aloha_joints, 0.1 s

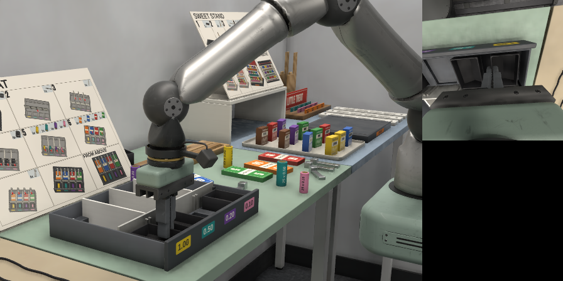R joints -57 46 -3 80 3 55 53, 389 503 36, 0 0 -100, 0 100 0, 2. Torso joints 448. Base. Camera -153 1290 415, 49 -84 -22, -86 -50 2
[-1.003, 0.795, -0.061, 1.399, 0.052, 0.952, 0.932, 0.02, 0.448, 0.000, 0.000, 0.000]

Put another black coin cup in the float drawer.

[-1.003, 0.796, -0.061, 1.399, 0.052, 0.950, 0.932, 0.15, 0.448, 0.000, 0.000, 0.000]
